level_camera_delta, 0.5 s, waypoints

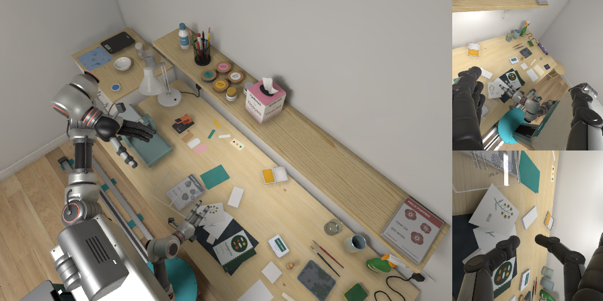R -126 1237 316, 48 56 67, 32 -83 46, 21, tips 0 -20 144, 23 103 129, 0 19 146, -23 103 129. L -268 703 403, 75 58 -31, -8 -39 -92, 126, tips 0 76 145, 23 -74 147, 0 -74 147, -23 -74 147. Camera 2139, 0 87 49, 100 0 0

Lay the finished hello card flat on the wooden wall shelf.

R468587507499500502500t500500500i500500500m500500500 L500500500
